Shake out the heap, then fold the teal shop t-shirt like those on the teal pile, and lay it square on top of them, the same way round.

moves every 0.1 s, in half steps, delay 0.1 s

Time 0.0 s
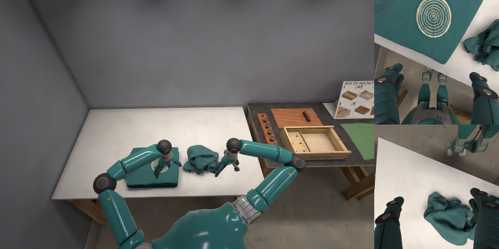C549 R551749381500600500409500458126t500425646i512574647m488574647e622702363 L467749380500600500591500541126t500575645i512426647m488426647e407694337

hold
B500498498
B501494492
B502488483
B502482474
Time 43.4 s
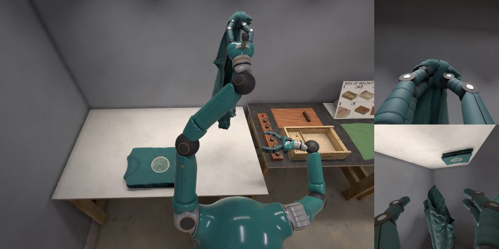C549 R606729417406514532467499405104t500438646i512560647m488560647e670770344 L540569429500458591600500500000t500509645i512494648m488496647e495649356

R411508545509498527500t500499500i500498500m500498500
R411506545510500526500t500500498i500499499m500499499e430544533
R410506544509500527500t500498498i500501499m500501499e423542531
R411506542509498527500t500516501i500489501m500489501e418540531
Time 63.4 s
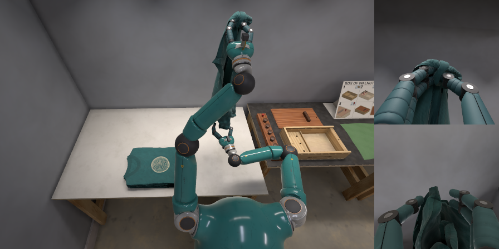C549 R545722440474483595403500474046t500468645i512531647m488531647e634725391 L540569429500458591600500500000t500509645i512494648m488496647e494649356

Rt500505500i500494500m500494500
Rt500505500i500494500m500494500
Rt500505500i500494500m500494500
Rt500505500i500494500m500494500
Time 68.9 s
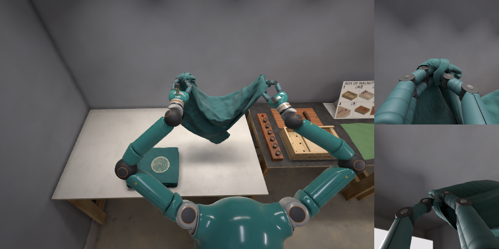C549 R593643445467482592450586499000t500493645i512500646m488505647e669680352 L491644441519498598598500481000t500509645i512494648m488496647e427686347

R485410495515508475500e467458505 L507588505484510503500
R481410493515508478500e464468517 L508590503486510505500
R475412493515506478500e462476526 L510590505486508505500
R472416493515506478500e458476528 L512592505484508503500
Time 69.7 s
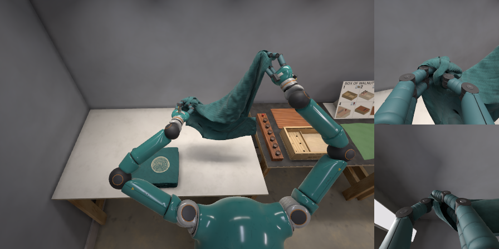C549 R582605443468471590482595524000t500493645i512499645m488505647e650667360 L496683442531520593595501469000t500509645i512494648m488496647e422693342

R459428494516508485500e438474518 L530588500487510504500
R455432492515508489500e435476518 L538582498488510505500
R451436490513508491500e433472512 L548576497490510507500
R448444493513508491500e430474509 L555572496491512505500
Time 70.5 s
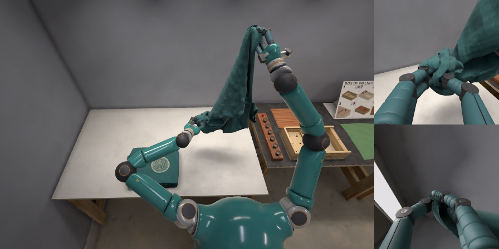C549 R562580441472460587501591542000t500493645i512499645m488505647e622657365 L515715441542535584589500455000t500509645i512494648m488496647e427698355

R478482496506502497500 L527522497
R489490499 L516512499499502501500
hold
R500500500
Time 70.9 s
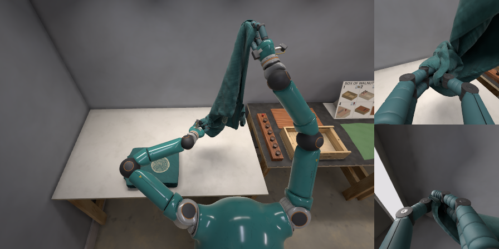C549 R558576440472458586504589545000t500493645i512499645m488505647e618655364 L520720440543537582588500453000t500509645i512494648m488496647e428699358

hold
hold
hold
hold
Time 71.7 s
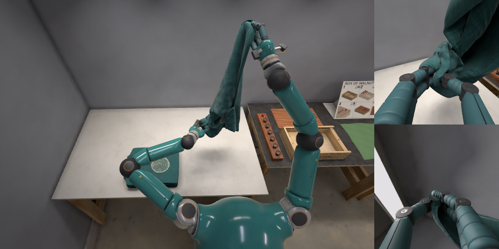C549 R558577440472458586503589545000t500493645i512499645m488505647e618656364 L520720440543538582588500453000t500509645i512494648m488496647e428699358

hold
hold
hold
hold
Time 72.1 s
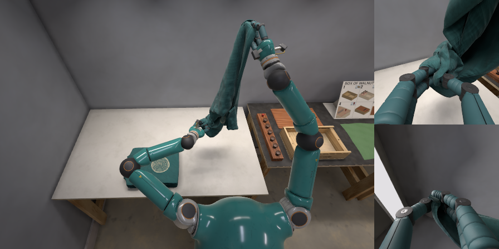C549 R558577440472458586503589545000t500493645i512499645m488505647e618656364 L520720440543537582588500453000t500509645i512494648m488496647e428699358

hold
hold
hold
hold
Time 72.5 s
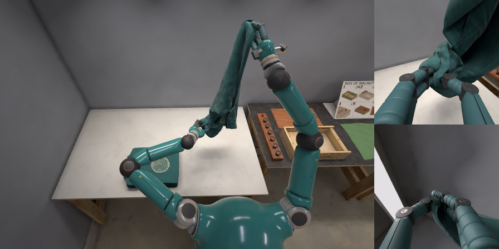C549 R558577440472458586503589545000t500493645i512499645m488505647e618656364 L520720440543538582588500453000t500509645i512494648m488496647e428699358

hold
hold
hold
hold
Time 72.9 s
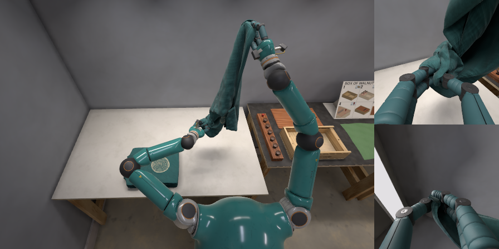C549 R558577440472458586503589545000t500493645i512499645m488505647e618656364 L520720440543538582588500453000t500509645i512494648m488496647e428699358

hold
hold
hold
hold
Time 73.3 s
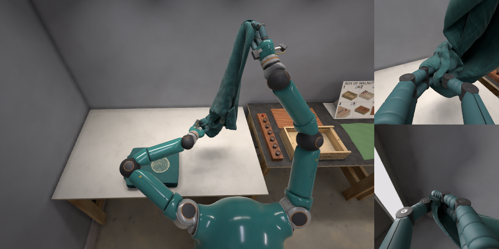C549 R558577440472458586503589545000t500493645i512499645m488505647e618656364 L520720440543538582588500453000t500509645i512494648m488496647e428699358

hold
hold
hold
hold
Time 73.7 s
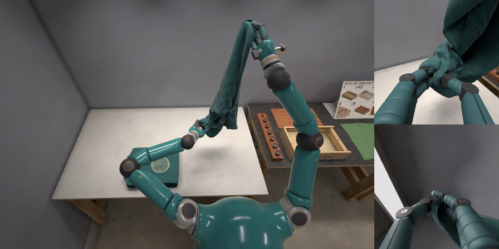C549 R558577440472458586503589545000t500493645i512499645m488505647e618656364 L520720440543538582588500453000t500509645i512494648m488496647e428699358

hold
hold
hold
hold
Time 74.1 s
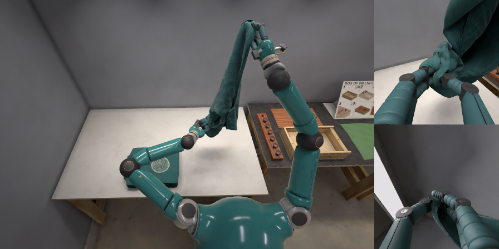C549 R558577440472458586503589545000t500493645i512499645m488505647e618656364 L520720440543538582588500453000t500509645i512494648m488496647e428699358

hold
hold
hold
hold
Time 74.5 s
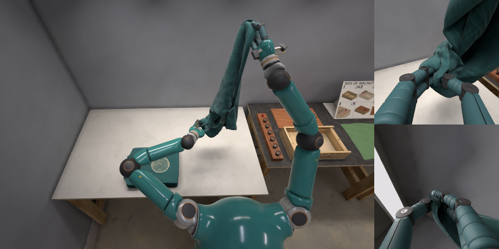C549 R558577440472458586503589545000t500493645i512499645m488505647e618656364 L520720440543538582588500453000t500509645i512494648m488496647e428699358

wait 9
Lt500475485i500521488m500519488
Lt500497496i500499496m500497497
Lt500520500i500478499m500477499
Lt500526501i500475499m500472500
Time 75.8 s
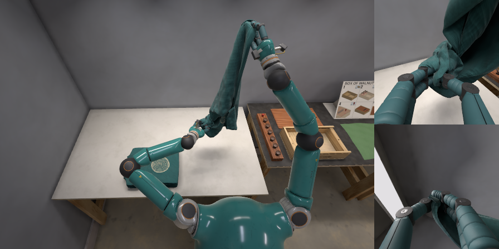C549 R558577440472458586503589545000t500493645i512499645m488505647e618656364 L520720440543538582588500453005t500511644i512489646m488490646e428699358

Lt500527501i500474500m500473500
Lt500513500i500487500m500486500
Lt500503500i500495500m500496500
Lt500500501
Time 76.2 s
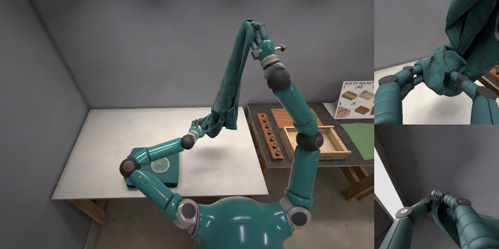C549 R558577440472458586503589545000t500493645i512499645m488505647e618656364 L520720440543538582588500453052t500536645i512466646m488466646e428699358

Lt500496500i500504500m500504500
Lt500499500i500501500m500501500
Lt500496499i500502500m500502500
Lt500493499i500505499m500505499
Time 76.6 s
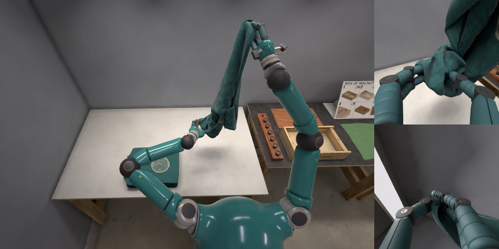C549 R558577440472458586503589545000t500493645i512499645m488505647e618656364 L520720440543538582588500453048t500533645i512468646m488468646e428699358

Lt500494499i500504499
Lt500497500i500503500m500503500
Lt500499500i500502500m500502500
hold
L493498493501500499500t500504501i500496501m500496501
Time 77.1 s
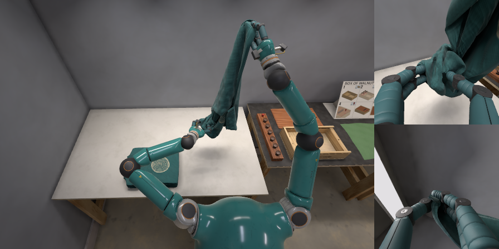C549 R558577440472458586503589545000t500493645i512499645m488505647e618656364 L520720440543538582588500453038t500528645i512473646m488473646e428699358

L482494484t500517502i500484502m500483502
L470486473503502497500t500528501i500473501m500472501
L462478464503504497500t500526500i500474500m500474500
L454470466506504497500t500517499
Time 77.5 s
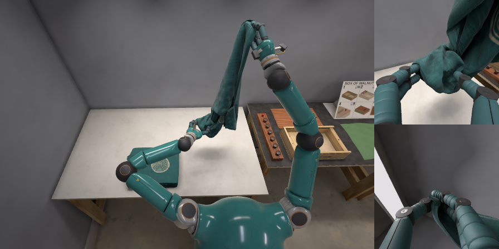C549 R558577440472458586503589545000t500493645i512499645m488505647e618656364 L515717435545535582588500452085t500552646i512450648m488449648e423698349

L448460472509504495500i500492499
L446454479515502492500
L448450485518502490500
L452448489518500490500
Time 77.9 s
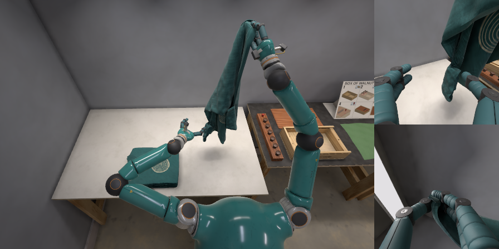C549 R558577440472458586503589545000t500493645i512499645m488505647e618656364 L503707430548525584587500450099t500559646i512442647m488442647e418697333

L455442492516500491500
L461446495515500492500
L468452497513500494500
L475462499510500493500
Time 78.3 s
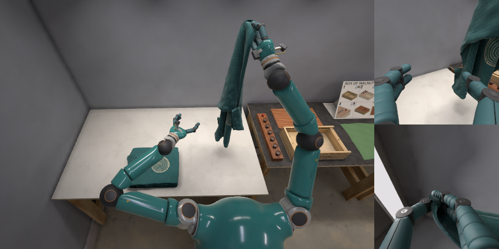C549 R558576440472458586503589545000t500493645i512499645m488505647e618656364 L495695429549513586587500450100t500559646i512442647m488442647e416696323

L483470499507500496500
L492482500503500497500
L497494500501500499500
hold
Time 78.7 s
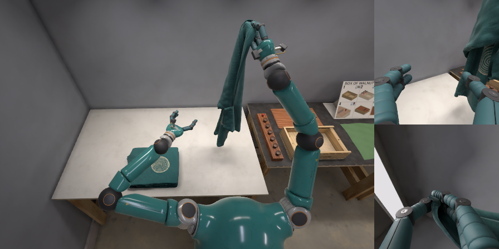C549 R558577440472458586503589545000t500493645i512499645m488505647e618656364 L493691429550508586587500450100t500559646i512442647m488442647e416696321

hold
L500500500
hold
hold
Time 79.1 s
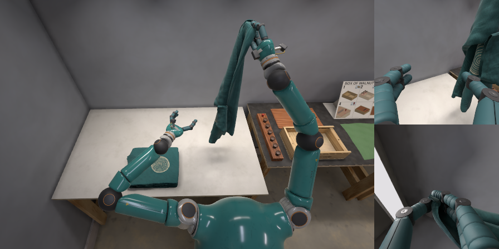C549 R558576440472458586503589545000t500493645i512499645m488505647e618656364 L493691429550508586587500450100t500559646i512442647m488442647e416696321

hold
hold
hold
hold
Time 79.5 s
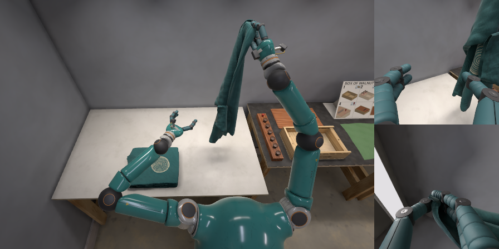C549 R558577440472458586503589545000t500493645i512499645m488505647e618656364 L493691429549508586587500450100t500559646i512442647m488442647e416696321

hold
hold
hold
hold
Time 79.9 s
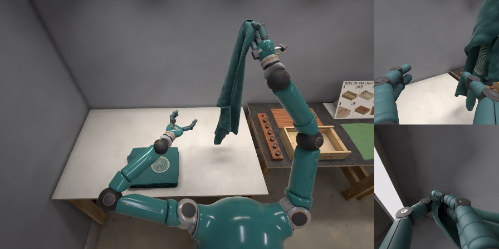C549 R558577440472458586503589545000t500493645i512499645m488505647e618656364 L493691429550508586587500450100t500559646i512442647m488442647e416696321

hold
hold
hold
hold
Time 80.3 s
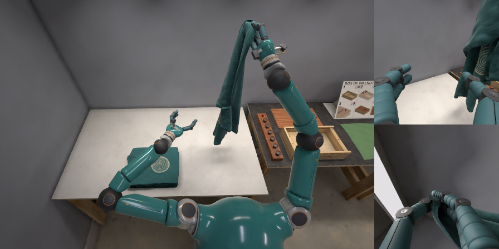C549 R558577440472458586503589545000t500493645i512499645m488505647e618656364 L493691429550508586587500450100t500559646i512442647m488442647e416696321

hold
hold
hold
hold
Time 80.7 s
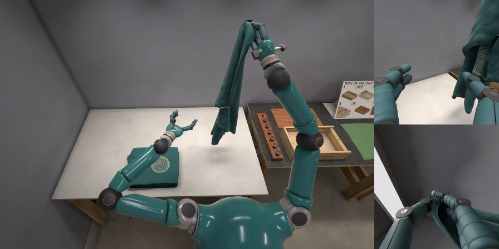C549 R558577440472458586503589545000t500493645i512499645m488505647e618656364 L493691429550508586587500450100t500559646i512442647m488442647e416696321

hold
hold
hold
hold
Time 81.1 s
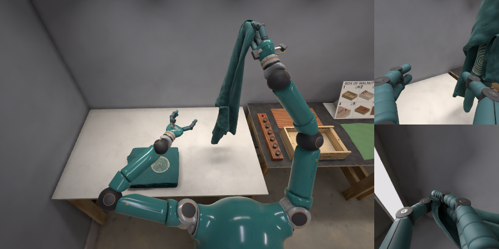C549 R558577440472458586503589545000t500493645i512499645m488505647e618656364 L493691429550508586587500450100t500559646i512442647m488442647e416696321

hold
hold
hold
hold
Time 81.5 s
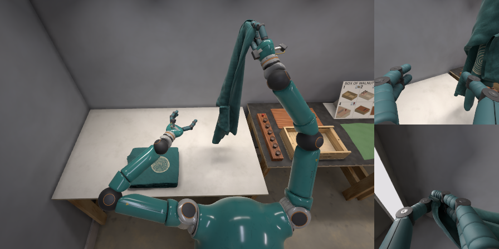C549 R558577440472458586503589545000t500493645i512499645m488505647e618656364 L493691429550508586587500450100t500559646i512442647m488442647e416696321

hold
hold
hold
hold
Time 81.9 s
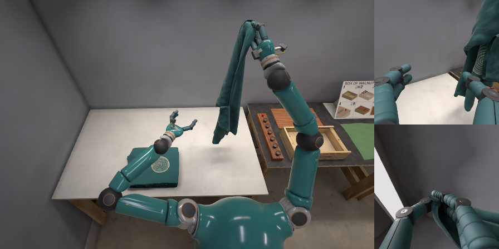C549 R558577440472458586503589545000t500493645i512499645m488505647e618656364 L493691429550508586587500450100t500559646i512442647m488442647e416696321

hold
hold
hold
hold
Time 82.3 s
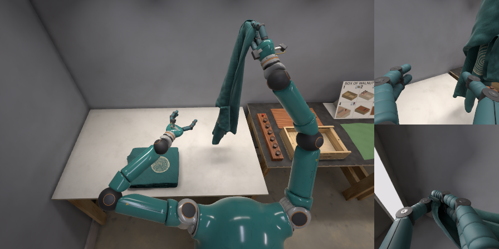C549 R558577440472458586503589545000t500493645i512499645m488505647e618656364 L493691429550508586587500450100t500559646i512442647m488442647e416696321

hold
hold
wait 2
L501494504499502493500
L504490510498504486500
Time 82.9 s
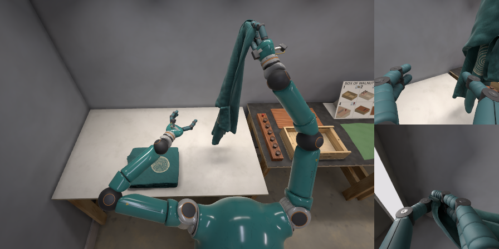C549 R558577440472458586503589545000t500493645i512499645m488505647e618656364 L493691429550508586587499450100t500559646i512442647m488442647e416696322

L508486517495508480500
L510482523496510474500
L510480523494512470500
L510480523493512468500
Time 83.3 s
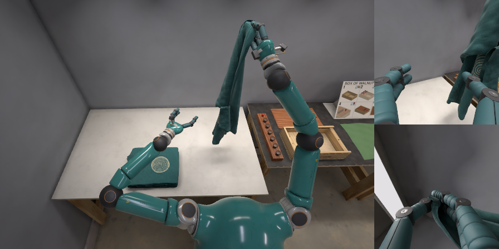C549 R558577440472458586503589545000t500493645i512499645m488505647e618656364 L495688433556502583582484445100t500559646i512442647m488442647e416697326

L510478523493514468500
L511480525493516468500
L510480523492516467500e510490526
L510482523490516468500e511484525
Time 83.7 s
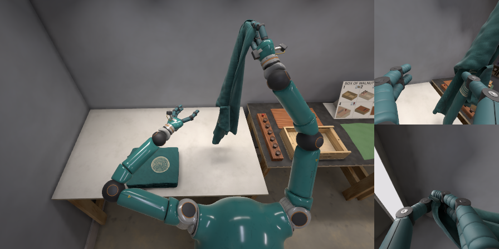C549 R558577440472458586503589545000t500493645i512499645m488505647e618656364 L497684438564493577569462439100t500559646i512442647m488442647e417697332

L510480520490518468500
L510488520487518471500
L509492519487518474500
L509492516487520474500
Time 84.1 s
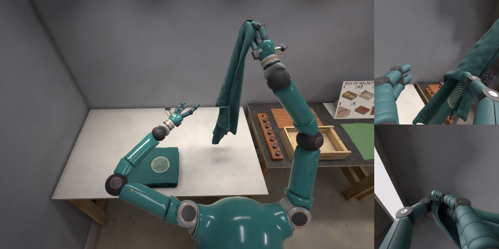C549 R558577440472458586503589545000t500493645i512499645m488505647e618655364 L500680442571484569550443435100t500559646i512442647m488442647e420694338

L509494516487522474500
L511494515486522475500
L511498515486522478500
L509498513484522479500
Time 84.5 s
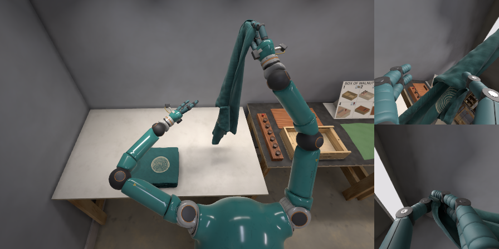C549 R558577440472458586503589545000t500493645i512499645m488505647e618655364 L502679445577477559528429435100t500559646i512442647m488442647e423694345

L511502512484524479500
L511504509483524481500
L511506509481524482500
L511506506481526482500
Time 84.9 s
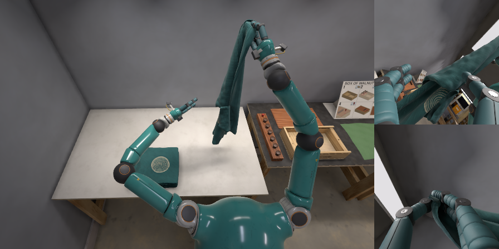C549 R558577440472458586503589545000t500493645i512499645m488505647e618655364 L505679447583472548506419442100t500559646i512442647m488442647e426694351

L512510505481526485500e521496532
L511512503481526488500
L511512501479526489500
L511516501478526490500
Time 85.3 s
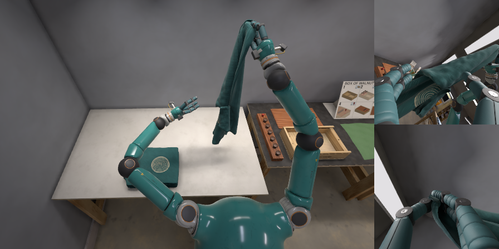C549 R558577440472458586503589545000t500493645i512499645m488505647e618656364 L508681448588469535486411456100t500559646i512442647m488442647e430693357

L511516501479528492500
L510518499479528492500
L511520498479526495500
L510522496479526498500
